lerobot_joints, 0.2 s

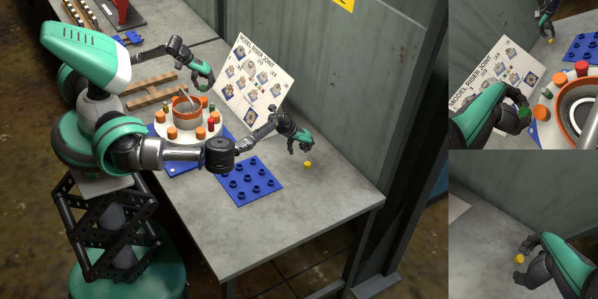R joints 98 38 -105 65 69 -50 48, 697 -275 903, -1 -2 -100, 99 -17 -1, 42, tips 14 18 124, 24 75 125, 6 74 125, -10 40 66, -22 39 59. L joints 56 45 -36 119 57 -89 24, 493 137 1013, 0 1 -100, -89 46 1, 18, tips 15 -31 124, 24 -61 124, 6 -66 125, -10 -43 56, -22 -42 51. Torso joints 250. Base. Camera -206 -1309 2220, 35 63 -70, 87 -49 -1
{"right_j1.pos": 98.1, "right_j2.pos": 38.3, "right_j3.pos": -105.0, "right_j4.pos": 64.7, "right_j5.pos": 69.3, "right_j6.pos": -50.3, "right_j7.pos": 47.6, "right_grip.pos": 43, "right_thumb_x.pos": 14.5, "right_thumb_y.pos": 18.2, "right_thumb_z.pos": 124.2, "right_index_x.pos": 24.2, "right_index_y.pos": 75.0, "right_index_z.pos": 125.0, "right_middle_x.pos": 6.3, "right_middle_y.pos": 74.5, "right_middle_z.pos": 124.9, "right_ring_x.pos": -9.8, "right_ring_y.pos": 40.0, "right_ring_z.pos": 66.1, "right_little_x.pos": -21.6, "right_little_y.pos": 39.4, "right_little_z.pos": 59.4, "left_j1.pos": 55.8, "left_j2.pos": 45.0, "left_j3.pos": -35.5, "left_j4.pos": 119.2, "left_j5.pos": 57.0, "left_j6.pos": -88.8, "left_j7.pos": 23.7, "left_grip.pos": 18, "left_thumb_x.pos": 14.9, "left_thumb_y.pos": -31.0, "left_thumb_z.pos": 123.9, "left_index_x.pos": 23.8, "left_index_y.pos": -61.4, "left_index_z.pos": 124.3, "left_middle_x.pos": 5.9, "left_middle_y.pos": -66.1, "left_middle_z.pos": 125.2, "left_ring_x.pos": -10.1, "left_ring_y.pos": -43.1, "left_ring_z.pos": 55.9, "left_little_x.pos": -21.9, "left_little_y.pos": -41.8, "left_little_z.pos": 50.6, "t1.pos": 249.7, "forward.pos": 0.0, "left.pos": 0.0, "turn_left.pos": 0.0}

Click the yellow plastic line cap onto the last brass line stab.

{"right_j1.pos": 94.8, "right_j2.pos": 34.9, "right_j3.pos": -103.4, "right_j4.pos": 54.5, "right_j5.pos": 73.1, "right_j6.pos": -47.0, "right_j7.pos": 39.7, "right_grip.pos": 43, "right_thumb_x.pos": 14.6, "right_thumb_y.pos": 18.3, "right_thumb_z.pos": 124.2, "right_index_x.pos": 24.2, "right_index_y.pos": 74.8, "right_index_z.pos": 124.9, "right_middle_x.pos": 6.3, "right_middle_y.pos": 75.1, "right_middle_z.pos": 124.7, "right_ring_x.pos": -9.8, "right_ring_y.pos": 40.0, "right_ring_z.pos": 66.2, "right_little_x.pos": -21.4, "right_little_y.pos": 39.4, "right_little_z.pos": 59.4, "left_j1.pos": 59.8, "left_j2.pos": 37.3, "left_j3.pos": -40.5, "left_j4.pos": 117.1, "left_j5.pos": 52.9, "left_j6.pos": -90.5, "left_j7.pos": 26.2, "left_grip.pos": 3, "left_thumb_x.pos": 15.1, "left_thumb_y.pos": -45.5, "left_thumb_z.pos": 119.8, "left_index_x.pos": 22.7, "left_index_y.pos": -58.0, "left_index_z.pos": 123.5, "left_middle_x.pos": 5.8, "left_middle_y.pos": -55.1, "left_middle_z.pos": 121.3, "left_ring_x.pos": -10.2, "left_ring_y.pos": -43.3, "left_ring_z.pos": 55.7, "left_little_x.pos": -21.6, "left_little_y.pos": -41.8, "left_little_z.pos": 50.6, "t1.pos": 249.7, "forward.pos": 0.0, "left.pos": 0.0, "turn_left.pos": 0.0}
